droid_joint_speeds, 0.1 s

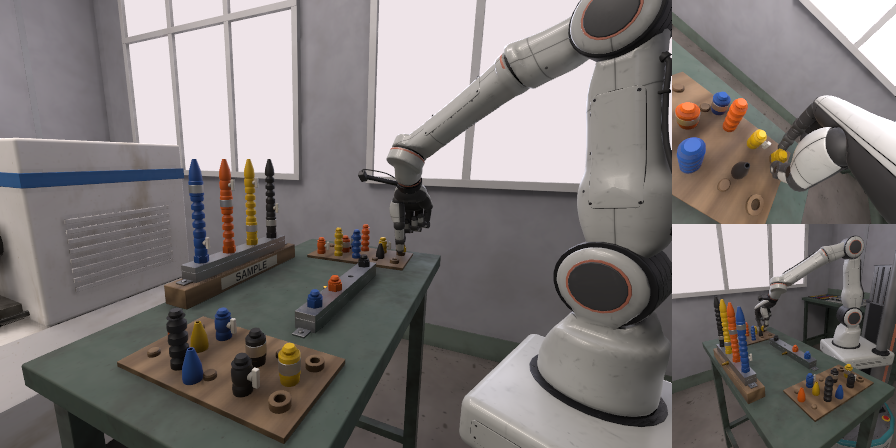R joints 6 0 121 -58 52 69, 554 -151 859, 0 0 -100, 50 -87 0, 8, tips 22 44 176, 23 85 178, 9 62 99, -14 57 88, -30 56 79. Torso joints 352. Base. Camera -11 609 1108, 73 -65 -20, -66 -75 1

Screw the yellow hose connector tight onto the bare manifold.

[-0.02, -0.27, -0.02, 0.17, 0.15, -0.46, 1.00, 0.000, 0.000, 0.000, 0.000, 0.000, 0.000, 0.000, 0.005, -0.017, 0.000, 0.001, -0.013, 0.000, 0.008, -0.010, -0.001, 0.000, 0.000, 0.00]
